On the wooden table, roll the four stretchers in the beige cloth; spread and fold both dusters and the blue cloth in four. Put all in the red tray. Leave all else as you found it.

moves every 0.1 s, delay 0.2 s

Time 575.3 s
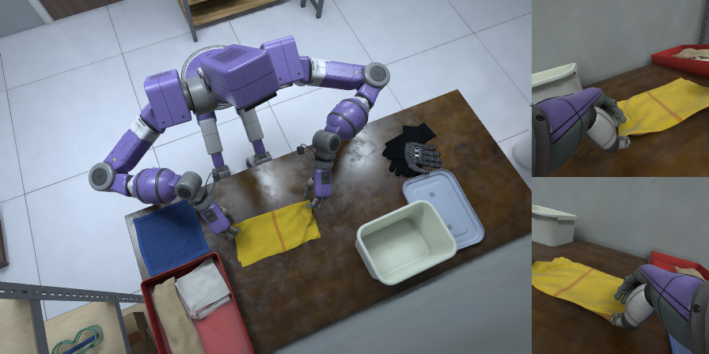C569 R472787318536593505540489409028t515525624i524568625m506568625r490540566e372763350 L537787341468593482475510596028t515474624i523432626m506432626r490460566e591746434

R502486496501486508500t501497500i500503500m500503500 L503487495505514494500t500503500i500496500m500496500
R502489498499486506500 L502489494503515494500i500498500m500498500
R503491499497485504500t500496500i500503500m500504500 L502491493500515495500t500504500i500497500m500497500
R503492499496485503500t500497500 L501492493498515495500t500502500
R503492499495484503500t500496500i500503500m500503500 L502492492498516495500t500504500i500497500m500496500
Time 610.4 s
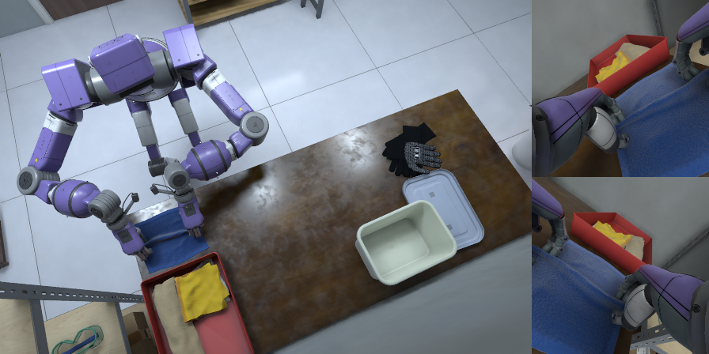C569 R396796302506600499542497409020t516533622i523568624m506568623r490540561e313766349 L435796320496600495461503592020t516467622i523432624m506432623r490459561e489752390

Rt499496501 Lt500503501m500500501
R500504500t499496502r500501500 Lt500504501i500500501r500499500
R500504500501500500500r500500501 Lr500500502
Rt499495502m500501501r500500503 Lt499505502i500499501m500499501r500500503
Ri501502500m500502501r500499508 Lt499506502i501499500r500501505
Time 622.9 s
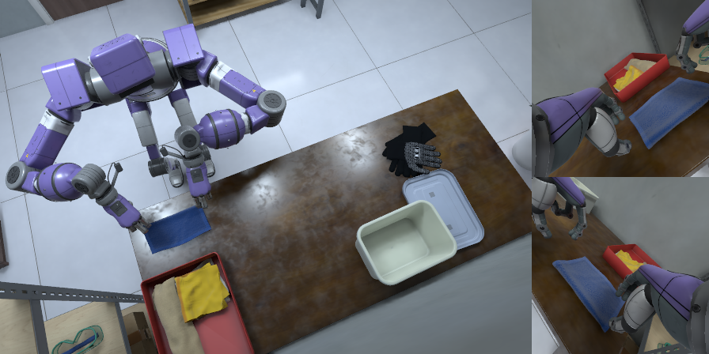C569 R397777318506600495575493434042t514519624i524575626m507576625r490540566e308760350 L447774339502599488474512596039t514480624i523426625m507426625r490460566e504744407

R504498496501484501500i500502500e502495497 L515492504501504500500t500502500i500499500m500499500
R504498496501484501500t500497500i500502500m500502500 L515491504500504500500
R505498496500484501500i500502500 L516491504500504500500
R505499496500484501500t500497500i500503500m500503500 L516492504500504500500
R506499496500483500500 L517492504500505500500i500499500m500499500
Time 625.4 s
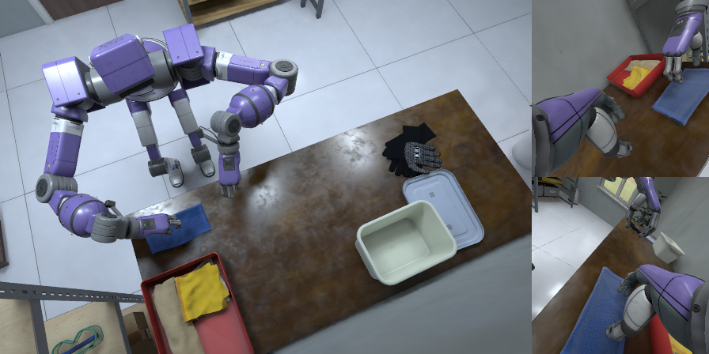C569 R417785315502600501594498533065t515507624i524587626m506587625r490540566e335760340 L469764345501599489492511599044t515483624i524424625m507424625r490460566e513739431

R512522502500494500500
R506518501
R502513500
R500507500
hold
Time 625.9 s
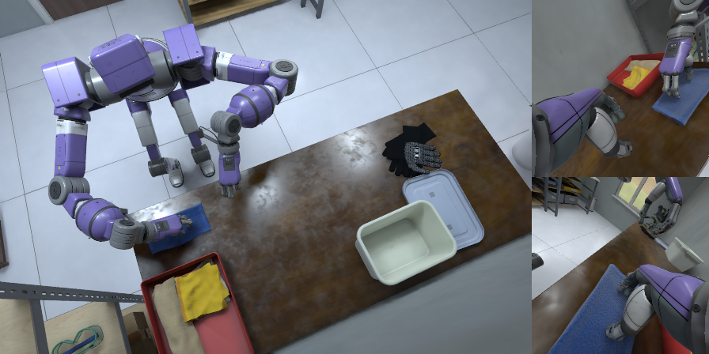C569 R421793316502600501592498540065t515507624i524587626m506587625r490540566e340764341 L469764345501599489493511599044t515483624i524424625m507424625r490460566e513739431

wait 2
R500502500
R500504500
R500505500
R500504500
R500505500
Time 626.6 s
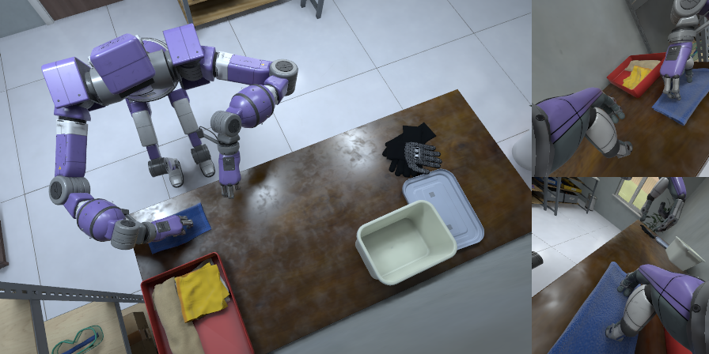C569 R422795316502600501592498540066t515507624i524587626m506587625r490540566e340765341 L469764345501599489492511599044t515483624i524424625m507424625r490460566e513739431

Rt501502500i500498500m500498500
R501504501t501505500
R502504501t501511500i500495500m500495500r500501498
R503504501t501517499i499493500m500493499r500500497
R503504501t501516499i499493500m500492499r500500497
R503504501t501514498i500492499m500492499r500500497
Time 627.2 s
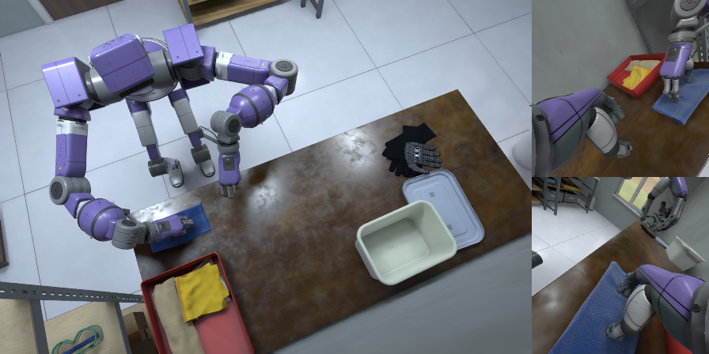C569 R422795316502600501592498540051t515516624i523582625m506582625r490540563e341765341 L469764345501599489492511599044t515483624i524424625m507424625r490460566e513739431

R503504501t501511498i500492499m500492499r500500497
R502504502t500509498i500492499m500493499r500500497
R502504501t500507500i500493500m500494500r500500497
R502504501t500505500i500494500m500495500r500501497
R502504501t500505500i500495500m500495500
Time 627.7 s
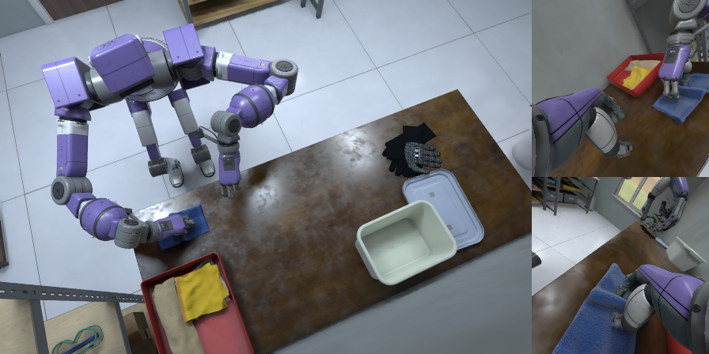C569 R424795317503600501592497540028t516529622i523573625m506572623r490540559e342765342 L469764345501599489492511599044t515483624i524424625m507424625r490460566e513739431

R502505501i500495500m500496500r500501498
R502505501t500504499i500495499m500496500r500501499
R502505501t500504499i500495499m500496500
R502505501t500504500r500501499
R502504501t501505500i500496500m500497500
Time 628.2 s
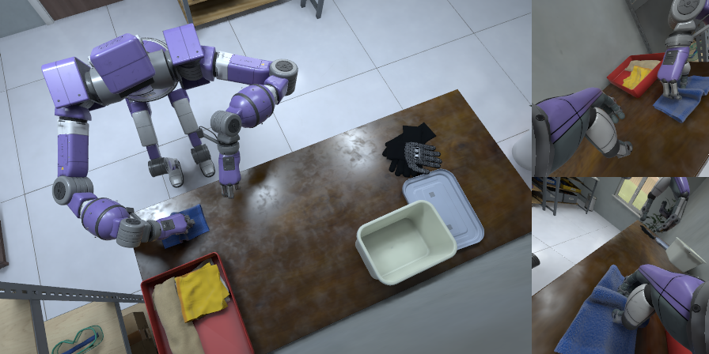C569 R425795318503600501592497540017t516534622i523566624m506565623r490542556e343766342 L469764345501599489493511599044t515483624i524424625m507424625r490460566e513739431

R502504501t501505499i499496500m500497500
R503505501t501506499i499496500m500497500
R503505501t501506499i500496500m500496500
R503505501i500496500
R503505501t500507498m500497499
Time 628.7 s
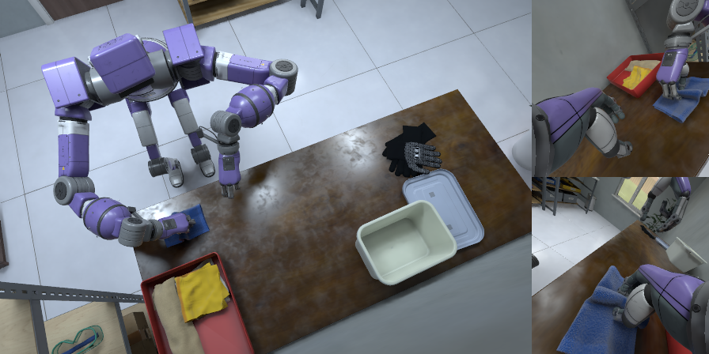C569 R426795318503600501592497540009t516537622i523562624m506561623r490543556e344766342 L469764345501599489493511599044t515483624i524424625m507424625r490460566e513739431

Ri500496499m500497499
R501504501t500508497
Rm500497500
hold
hold
R500501500t501509498
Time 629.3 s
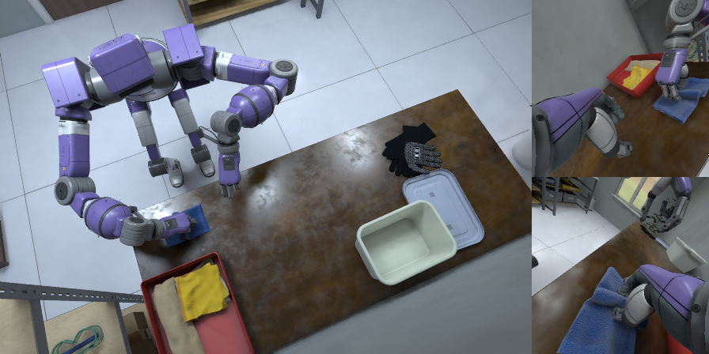C569 R427795318503600501592497540008t516536622i523559624m506559624r490543556e344766342 L469764345501599489493511599044t515483624i524424625m507424625r490460566e513739431

R500497500
R501492500m500497499
R501488501t500509497i499496499m500496499
R500486501i499495499
R500484500
R500484499t500509497
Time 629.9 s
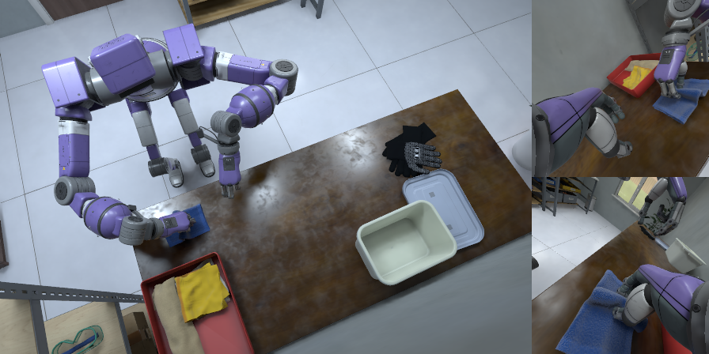C569 R427790319502600501592498540007t516537623i523560624m506559624r490543556e345764341 L469764345501599489492511599044t515483624i524424625m507424625r490460566e513739431

R500485500t501510497m499495498
R500485500
R500485500i499495499
R500485500
R500486500
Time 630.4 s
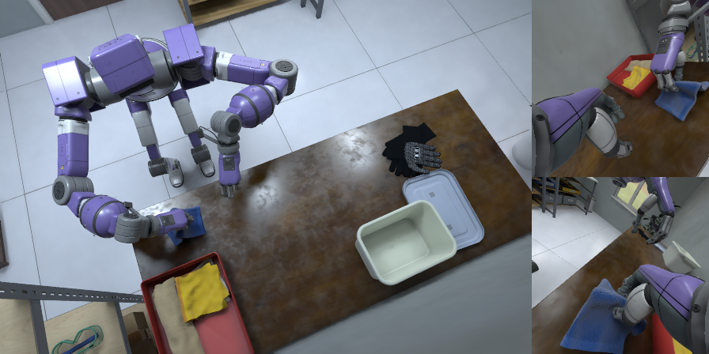C569 R427783319502600501592498540007t516537623i523560625m506559624r490543556e346760340 L469764345501599489493511599044t515483624i524424625m507424625r490460566e513739431

R501485500500501500500i499494498
R501485500500503500500
R501485499500505500500
R501486497500507500500
R503486496500508500500
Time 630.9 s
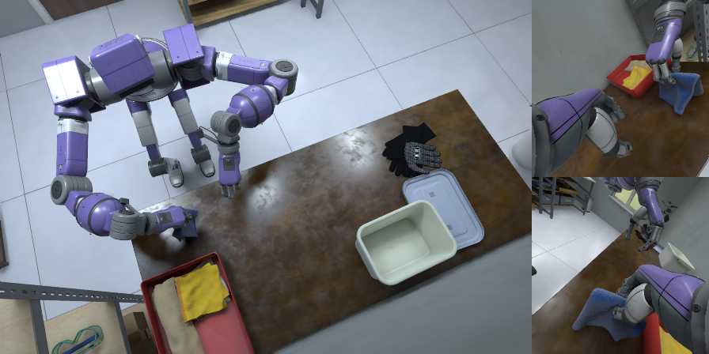C569 R428775318502600501593498536007t516537623i523559625m506559624r490543556e346756339 L469764345501599489493511599044t515483624i524424625m507424625r490460566e513739431

R504487496500508500500
R503489497500506500500
R502492498500504500500
R501496499
R501499500500501500500
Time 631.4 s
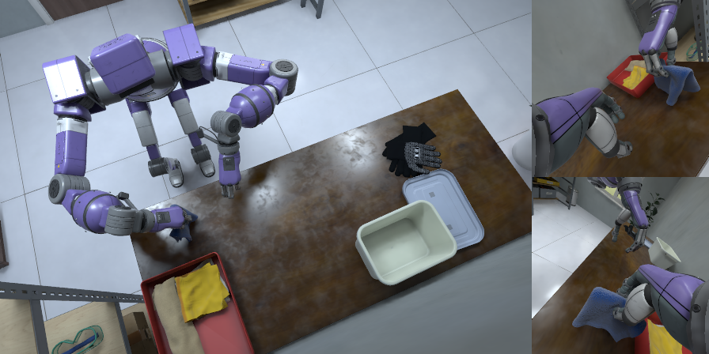C569 R429769317502600501597498525007t515537623i523559625m506559624r490543556e347753338 L469764345501599489493511599044t515483624i524424625m507424625r490460566e513739431

R500500500
hold
hold
hold
hold
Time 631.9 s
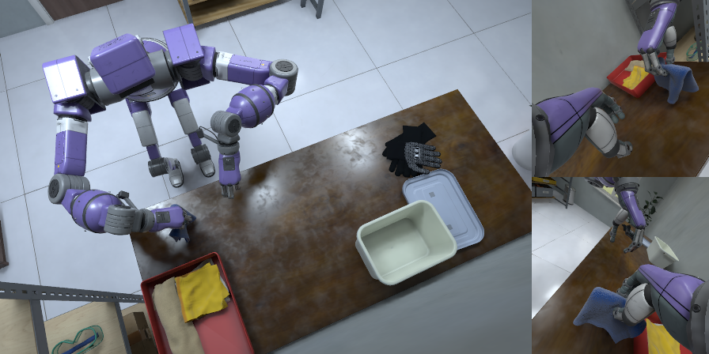C569 R429769317502600501597498524007t515537623i523559625m506559624r490543556e347753338 L469764345501599489493511599044t515483624i524424625m507424625r490460566e513739431

hold
hold
hold
hold
hold
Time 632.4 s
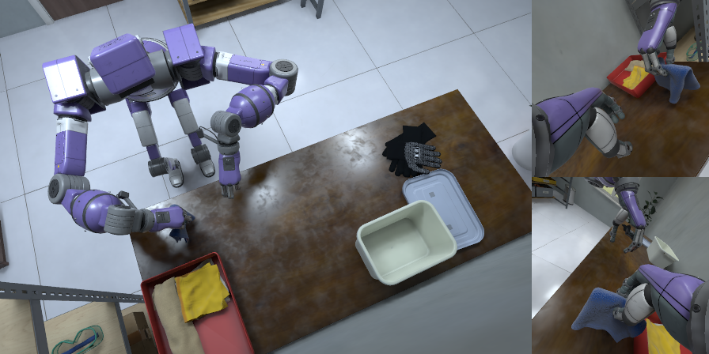C569 R429769317502600501597498524007t515537623i523559625m506559624r490543556e347753338 L469764345501599489493511599044t515483624i524424625m507424625r490460566e513739431

hold
hold
hold
hold
hold
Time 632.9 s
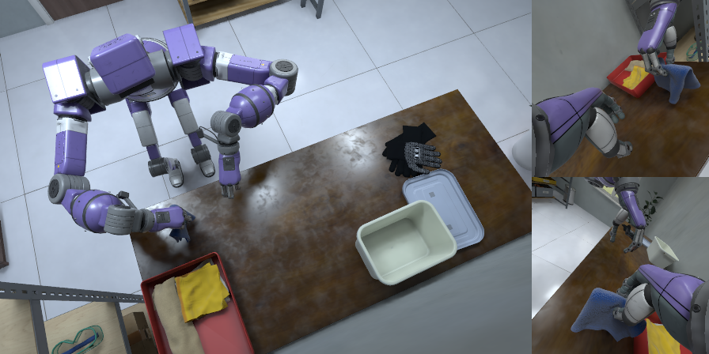C569 R429769317502600501597498524007t515537623i523559625m506559624r490543556e347753338 L469764345501599489493511599044t515483624i524424625m507424625r490460566e513739431

hold
hold
hold
hold
hold
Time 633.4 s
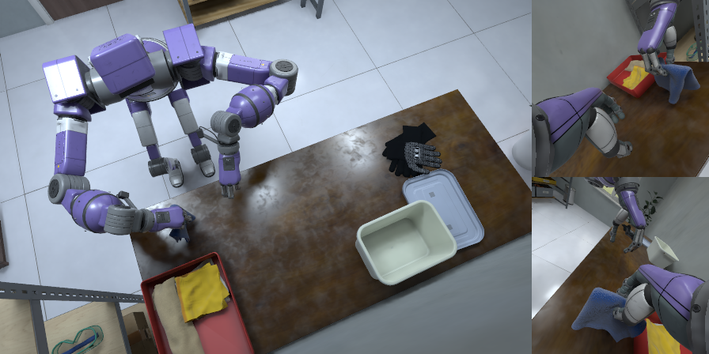C569 R429769317502600501597498524007t515537623i523559625m506559624r490543556e347753338 L469764345501599489493511599044t515483624i524424625m507424625r490460566e513739431

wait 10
R502495497500499500500
R504490494500497500500
R507485491500495500500
R509483487500494500500
R511484485499495499500
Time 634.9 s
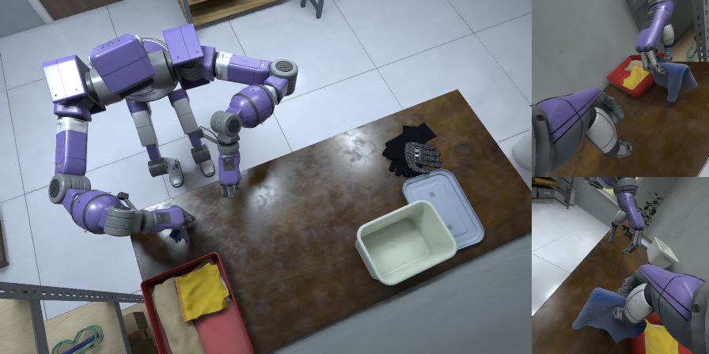C569 R430766315502600501596498527007t515537623i523559625m506559624r490543556e351750337 L469764345501599489492511599044t515483624i524424625m507424625r490460566e513739431

R512487485497495499500
R512490484495496499500
R512491483495497499500
R511494485496498499500
R508497489496498499500
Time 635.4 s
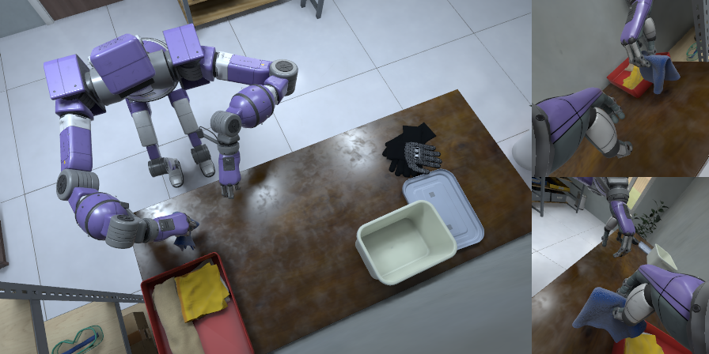C569 R436759307504600497593498536007t515537623i523559625m506559624r490543556e362740338 L469764345501599489492511599044t515483624i524424625m507424625r490460566e513739431

R504499494
hold
hold
hold
hold
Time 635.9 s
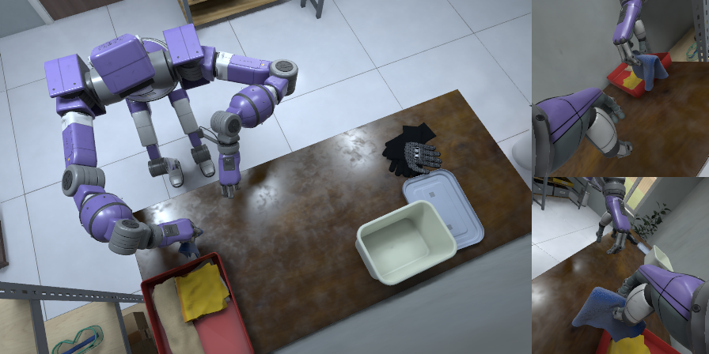C569 R439758303505600493592498538007t516537623i523559625m506559624r490543556e366737339 L469764345501599489493511599044t515483624i524424625m507424625r490460566e513739431

hold
hold
hold
hold
hold
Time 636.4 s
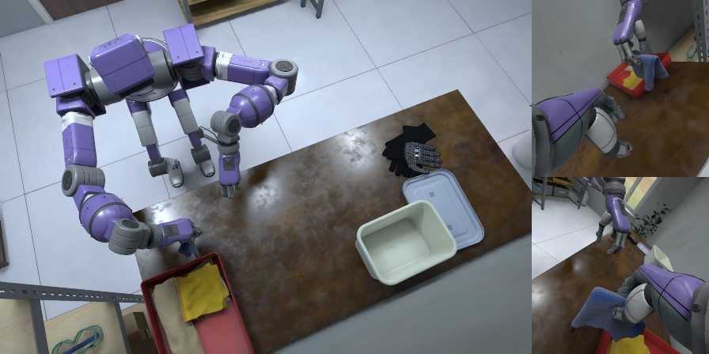C569 R439758303505600493592498538007t516537623i523559625m506559624r490543556e365738339 L469764345501599489493511599044t515483624i524424625m507424625r490460566e513739431

hold
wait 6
B501500500
B505502500
B513506500
B523512500
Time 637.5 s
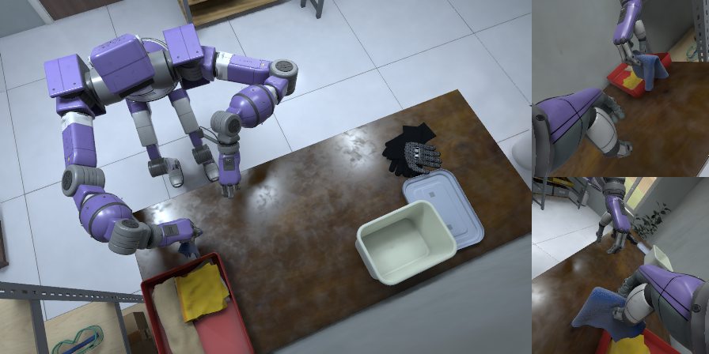C569 R439758303505600493592498538007t516537623i523559625m506559624r490543556e366738338 L469764345501599489493511599044t515483624i524424625m507424625r490460566e514739430

B534517500
B543521501
B549524501
B555527501
B559529500
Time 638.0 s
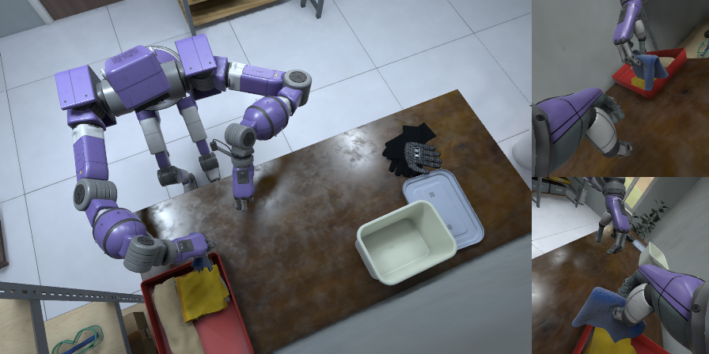C569 R454758288505600493592498538007t516537623i523559625m506559624r490543556e380738324 L484764330501599489492511599044t515483624i524424625m507424625r490460566e528739416

B562531500
B561531500
B560530501
B557528501
B552526501
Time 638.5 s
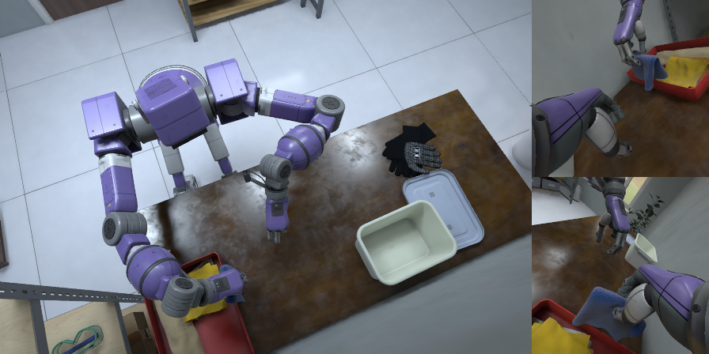C569 R480758264505600493592498538007t516537623i523559625m506559624r490543556e406738299 L510764306501599489492511599044t515483624i524424625m507424625r490460566e553739392

B545522500
B536518500
B527514500
B517509500
B507503500
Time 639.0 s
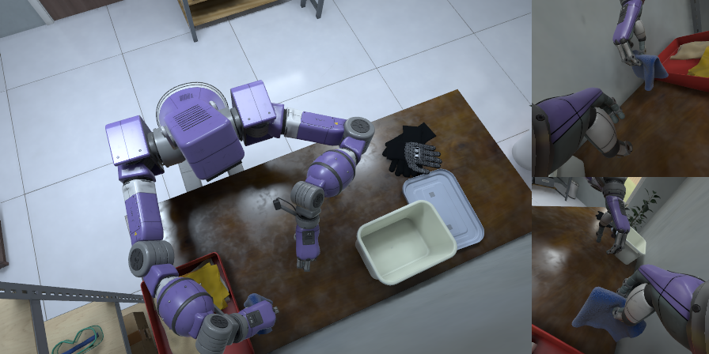C569 R498758246505600493592498538007t516537623i523559625m506559624r490543556e424737282 L528764288501599490492510599044t515483624i524424625m507424625r490460566e571739375

hold
hold
hold
hold
hold
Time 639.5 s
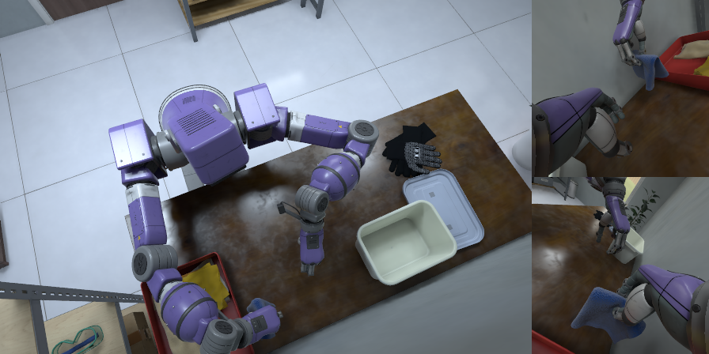C569 R498758245505600493592498538007t516537623i523559625m506559624r490543556e425738281 L528764288501599489492511599044t515483624i524424625m507424625r490460566e572739374

hold
hold
hold
hold
hold
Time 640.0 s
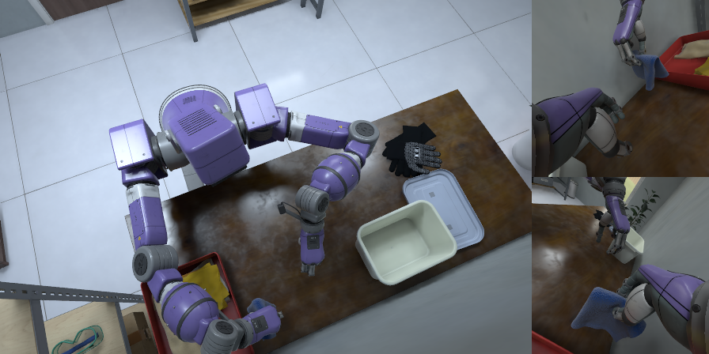C569 R499758245505600493592498538007t516537623i523559625m506559624r490543556e425738281 L529764287501599489492511599044t515483624i524424625m507424625r490460566e572739374

hold
hold
hold
hold
hold
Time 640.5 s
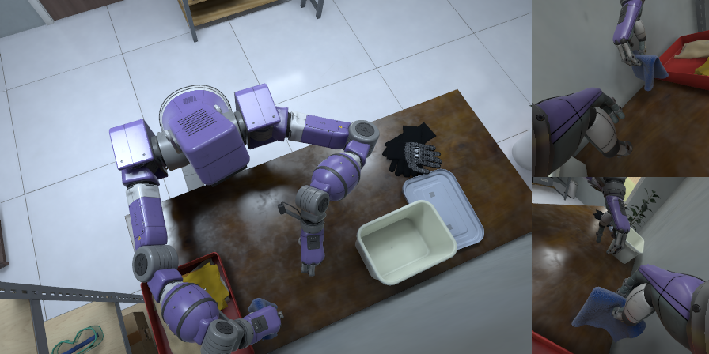C569 R499758245505600493592498538007t516537623i523559625m506559624r490543556e425738281 L529764287501599489492511599044t515483624i524424625m507424625r490460566e572739374

hold
hold
hold
hold
hold
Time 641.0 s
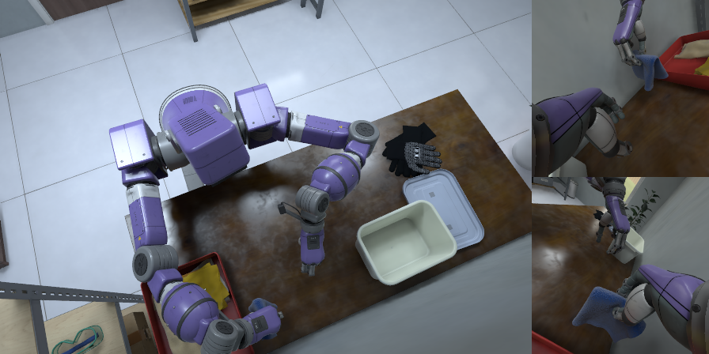C569 R499758245505600493592498538007t516537623i523559625m506559624r490543556e425738281 L529764287501599489492511599044t515483624i524424625m507424625r490460566e572739374

hold
hold
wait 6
R500501500
R500504500
R500508500
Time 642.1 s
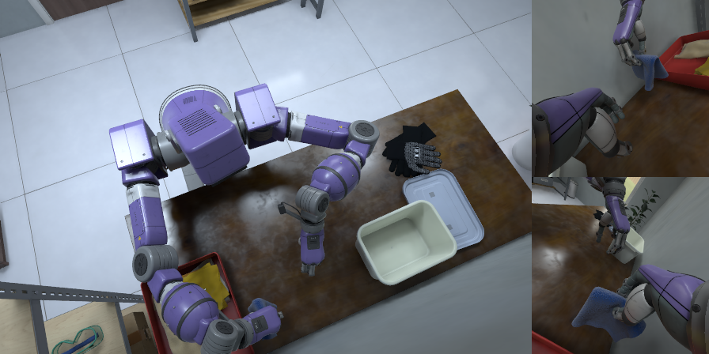C569 R499758245505600493592498538007t516537623i523559625m506559624r490543556e425738281 L529764287501599489492511599044t515483624i524424625m507424625r490460566e572739374

R499513499
R498515499501500500500
R497515499
R496515498
R495514497500501500500
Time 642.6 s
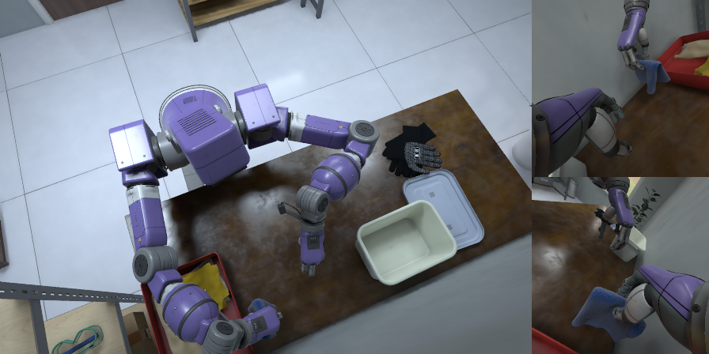C569 R498764245505600494592498538007t516537623i523559625m506559624r490543556e423742280 L529764287501599489492511599044t515483624i524424625m507424625r490460566e572739374

R494513497
R491512496
R489511496
R487509495501500500500
R487506495
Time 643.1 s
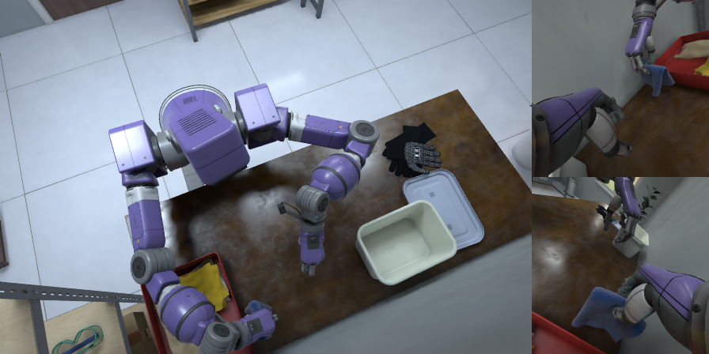C569 R494771243505600494593498538007t516537623i523559625m506559624r490543556e420747280 L529764287501599489492511599044t515483624i524424625m507424625r490460566e572739374

R486505494
R486504494500500499500
R485503494
R485503494
R485503494
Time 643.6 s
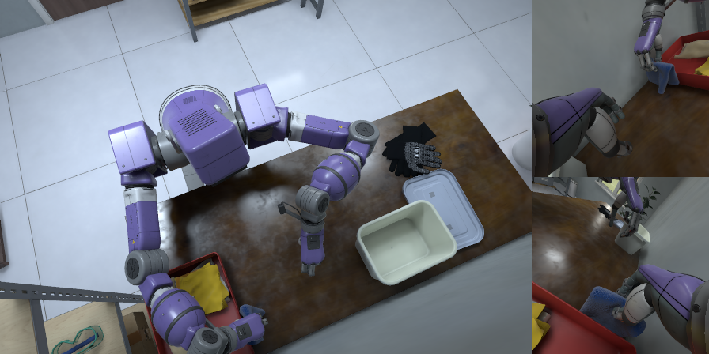C569 R486774240506600495593497537007t516537623i523559625m506559624r490543556e414749279 L529764287501599489492511599044t515483624i524424625m507424625r490460566e572739374

R485504494501499499500
R485504494
R485505494501500499500
R486505494501500499500
R486506493501500499500
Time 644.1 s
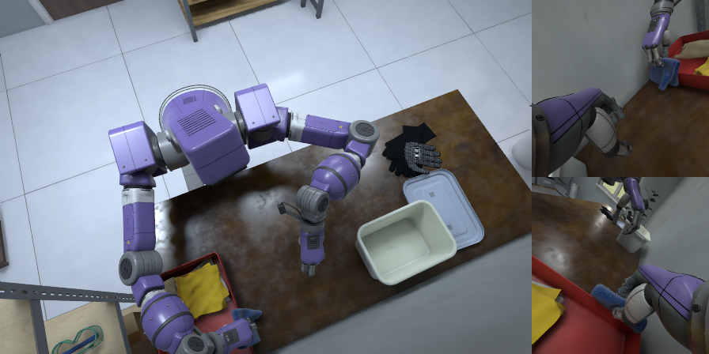C569 R479776237507600496592495538007t516537623i523559625m506559624r490543556e410751279 L529764287501599489492511599044t515483624i524424625m507424625r490460566e572739374

R486506494501500499500
R486506494501500499500
R486506494501500499500
R487506495501500498500
R487507495501500498500
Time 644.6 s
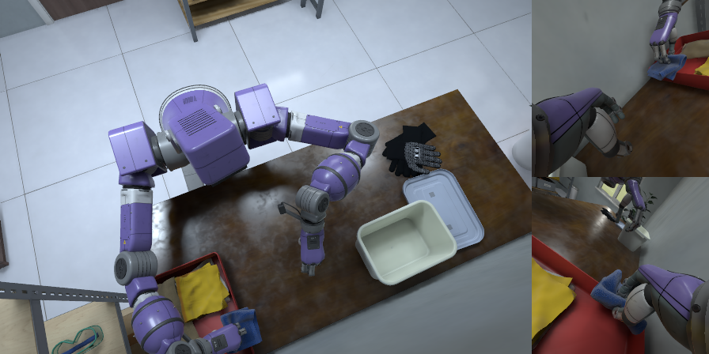C569 R472779234509600498592492538007t516537623i523559625m506559624r490543556e406752279 L529764287501599489492511599044t515483624i524424625m507424625r490460566e572739374

R487508495501500498500
R489507495
R493504497
R497501499e495498501
hold
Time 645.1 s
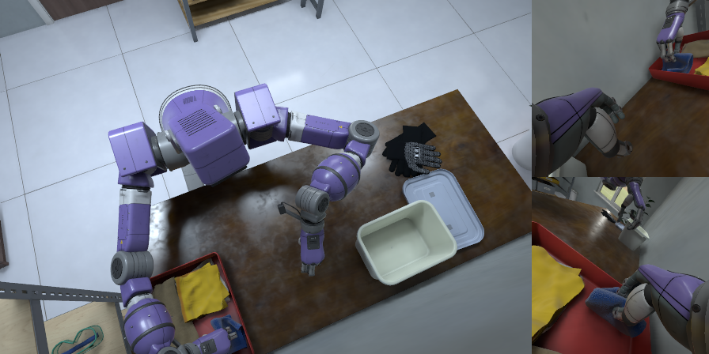C569 R466782231512599499592489538007t516537623i523559625m506559624r490543556e403754280 L529764287501599489492511599044t515483624i524424625m507424625r490460566e572739374

hold
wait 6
R498502500500500499500
R495504499
R493506497
R492507496500500499500
